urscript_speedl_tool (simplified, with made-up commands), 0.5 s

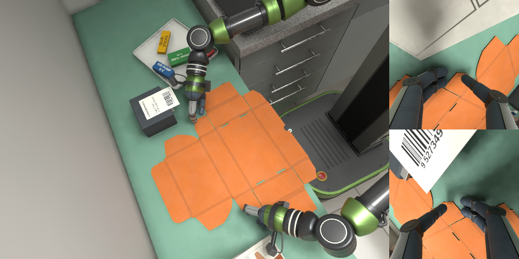R -106 834 408, -9 91 -41, 20 42 88, 25, tips 0 -22 145, 12 20 146, -12 20 146. L 59 834 87, -39 91 16, -84 -42 35, 24, tips 0 22 145, 12 -19 146, -12 -19 146. Base. Camera 1656, -12 91 39, 99 13 0

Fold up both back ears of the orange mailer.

right: speedl(in_tool([-0.013, -0.025, -0.012, 0.07, 0.01, 0.00]), a=5)
right: rq_move(199)
right: set_thumb([0.000, 0.000, 0.000])
right: set_index([0.000, 0.000, 0.000])
right: set_middle([0.000, 0.004, 0.000])
left: speedl(in_tool([-0.013, 0.025, -0.014, -0.05, 0.01, 0.00]), a=5)
left: rq_move(197)
left: set_thumb([0.000, 0.000, 0.000])
left: set_index([0.000, -0.002, 0.002])
left: set_middle([0.000, -0.002, 0.002])
set_base([0.000, 0.000, 0.000])
